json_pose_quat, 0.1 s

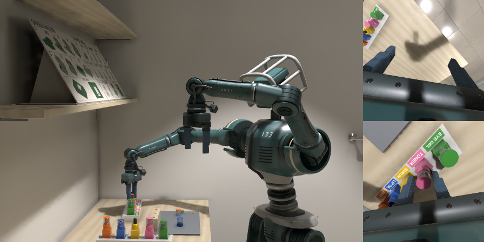R 452 -562 961, -1 -1 -100, 84 55 -1, 36. L 488 129 1289, 0 0 -100, 0 100 0, 110. Base. Camera 1217 1366 1485, -48 -88 -7, -88 48 0
{"right": {"position": [0.452, -0.562, 0.961], "rotation": [0.003, -0.476, -0.880, 0.006], "gripper": 0.036}, "left": {"position": [0.488, 0.129, 1.289], "rotation": [0.000, 0.000, -1.000, 0.000], "gripper": 0.110}, "base": [0.000, 0.000, 0.000]}

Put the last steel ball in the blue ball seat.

{"right": {"position": [0.451, -0.561, 0.970], "rotation": [0.003, -0.475, -0.880, 0.007]}, "left": {"position": [0.488, 0.130, 1.289]}}
